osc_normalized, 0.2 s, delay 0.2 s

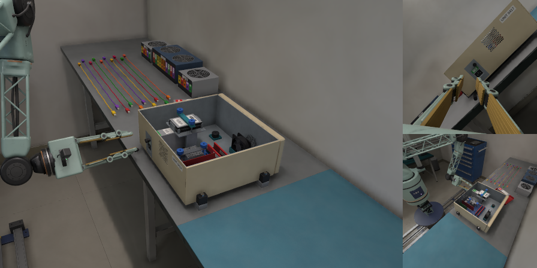R 568 409 869, 100 0 0, 0 -59 -81, 40. Base. Camera 282 -554 1512, 44 73 -52, 87 -49 5

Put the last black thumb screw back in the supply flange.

[-0.014, 0.056, -0.027, -0.466, 0.004, 0.008, 0.46, 0.000, 0.000, 0.000]
